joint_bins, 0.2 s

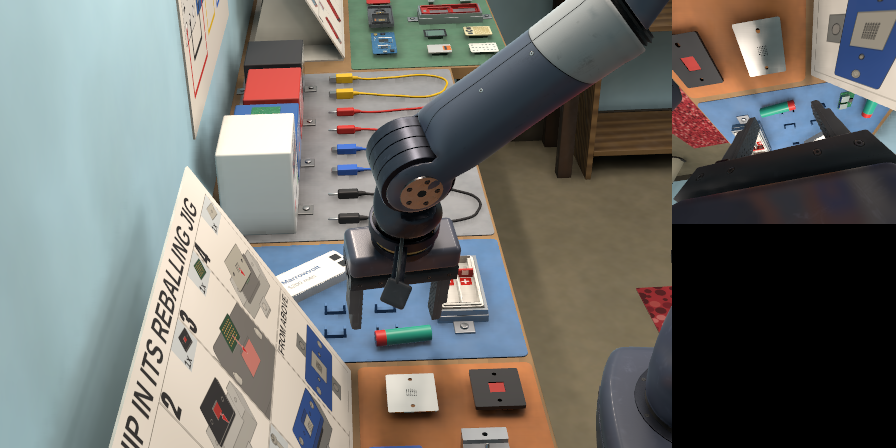R joints -5 17 111 -22 51 -86, 401 -34 66, 9 -29 -95, 96 26 1, 77. Torso joints 399. Camera 349 830 695, 11 -85 -51, -99 -11 -4

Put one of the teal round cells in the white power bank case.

132 129 132 126 122 127 178 128
